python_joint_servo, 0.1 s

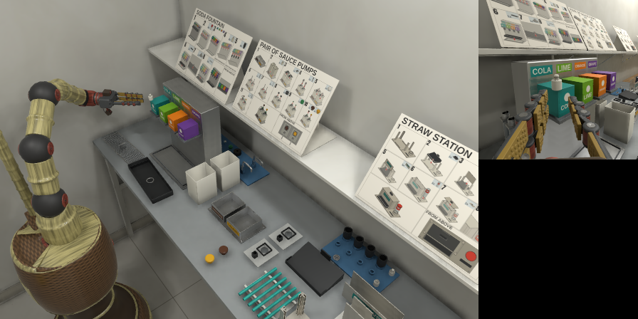R joints -53 15 37 78 95 -96 -51, 592 298 323, 71 -70 0, -70 -71 1, 32. Torso joints 152. Base. Camera -63 -1340 1398, 46 60 -65, 78 -62 -2
arm.servo_j([-0.933, 0.261, 0.638, 1.353, 1.664, -1.677, -0.892])
arm.gripper.move(0.032)
torso.move(0.152)
base.move(0.000, 0.000, 0.000)

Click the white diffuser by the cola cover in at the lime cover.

arm.servo_j([-0.908, 0.281, 0.627, 1.330, 1.656, -1.683, -0.906])
